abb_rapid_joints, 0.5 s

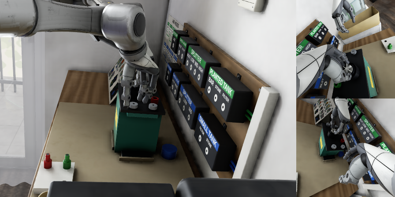R joints 110 77 -95 115 106 -50 11, 622 -224 293, -4 -7 -100, 69 72 -8, 60, tips 12 13 134, 26 89 135, 7 89 135, -11 44 71. L joints 101 51 -83 104 102 -47 9, 649 1 260, 0 0 -100, -42 91 0, 32, tips 14 -25 134, 26 -73 136, 6 -74 135, -11 -47 60. Torso joints 656. Base. Camera 516 -941 623, 18 90 -40, 98 -13 14
T_ROB_R: MoveAbsJ [109.6,77.5,-95.5,115.0,106.3,-50.4,11.0], vmax, fine, tool0;
T_ROB_R: g_MoveTo 59.6;
T_ROB_R: Set_thumb [12.4,13.1,134.0];
T_ROB_R: Set_index [25.9,88.8,135.3];
T_ROB_R: Set_middle [7.3,89.0,135.3];
T_ROB_R: Set_ring [-10.8,43.8,71.4];
T_ROB_L: MoveAbsJ [100.8,50.9,-83.2,103.8,101.7,-47.2,9.2], vmax, fine, tool0;
T_ROB_L: g_MoveTo 31.6;
T_ROB_L: Set_thumb [14.4,-25.3,134.2];
T_ROB_L: Set_index [26.0,-72.6,135.6];
T_ROB_L: Set_middle [6.4,-73.6,135.1];
T_ROB_L: Set_ring [-10.7,-46.8,60.4];
Set_torso [655.7];
Set_base [0.0,0.0,0.0];

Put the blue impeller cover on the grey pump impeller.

T_ROB_R: MoveAbsJ [98.4,55.3,-85.5,86.9,118.1,-52.7,-26.0], vmax, fine, tool0;
T_ROB_R: g_MoveTo 69.0;
T_ROB_R: Set_thumb [12.0,8.5,133.9];
T_ROB_R: Set_index [25.9,92.8,135.2];
T_ROB_R: Set_middle [7.3,93.0,135.3];
T_ROB_R: Set_ring [-10.8,43.8,71.5];
T_ROB_L: MoveAbsJ [105.1,60.8,-82.2,109.5,104.5,-52.0,14.2], vmax, fine, tool0;
T_ROB_L: g_MoveTo 44.0;
T_ROB_L: Set_thumb [13.5,-20.5,134.0];
T_ROB_L: Set_index [26.1,-80.9,135.7];
T_ROB_L: Set_middle [6.4,-80.4,135.2];
T_ROB_L: Set_ring [-10.8,-43.8,67.4];
Set_base [-0.1,0.1,0.0];
